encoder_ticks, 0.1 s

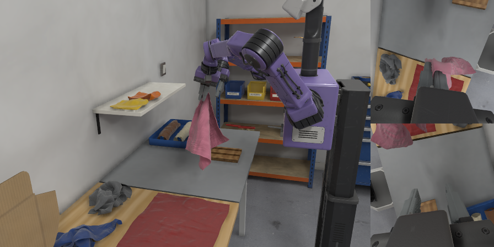R joints 91 55 114 118 -49 -99 10, 460 -111 386, 25 43 -87, 97 -11 22, 46. L joints 152 34 54 111 -30 -71 -9, 461 67 410, 27 -24 -93, -96 -6 -27, 6. Torso joints 805. Base. Camera 148 1323 732, 28 -90 -32, -96 -29 -3
3085,2677,3351,3395,1489,919,2157,46,3772,2430,2665,3315,1709,1236,1942,6,805,0,0,2048

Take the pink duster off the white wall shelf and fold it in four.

3088,2683,3355,3395,1499,919,2153,45,3773,2427,2666,3313,1711,1236,1942,3,805,0,0,2048
